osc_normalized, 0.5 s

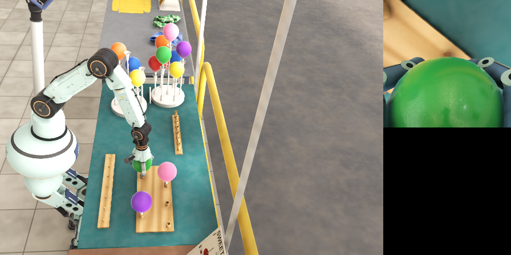R 366 -215 75, 1 -1 -100, 1 100 -1, 52, tips 0 -37 146, 28 16 146, -29 16 145. Base. Camera 161 -1459 1435, 25 72 -65, 96 -26 8

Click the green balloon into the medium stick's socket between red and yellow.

[0.001, 0.000, 0.166, 0.000, 0.000, 0.000, 0.49, 0.000, 0.000, 0.000, 0.000, 0.000, 0.000, 0.000, 0.000, 0.000, 0.000, 0.000, 0.000]
